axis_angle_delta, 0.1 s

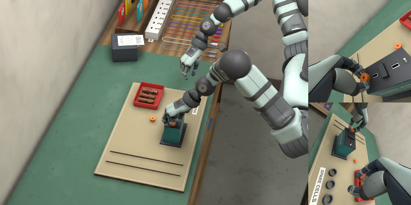R 463 -197 998, -1 0 -100, 58 81 0, 13, tips 12 22 104, 13 57 106, 6 37 62, -8 34 55. L 478 44 966, 2 0 -100, -93 -36 -2, 16, tips 13 -25 104, 20 -54 106, 5 -53 105, -8 -36 48. Base. Camera 265 1356 2236, 16 -73 -66, -97 -23 2

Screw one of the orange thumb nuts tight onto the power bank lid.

right position: 0.0 0.0 0.0; rotation: -0.98 0.22 -0.04 0.1; gripper: 1.2; thumb: 0.0 0.0 0.0; index: 0.0 0.0 0.0; middle: 0.0 -0.1 0.0; ring: 0.0 0.0 0.0
left position: 0.0 0.0 0.0; rotation: 0.02 -0.01 -1.00 24.5; gripper: 0.1; thumb: 0.1 -0.8 -0.2; index: -0.1 0.5 -0.1; middle: 0.0 0.1 0.0; ring: 0.0 0.0 -0.1
base: 0.0 0.0 0.0
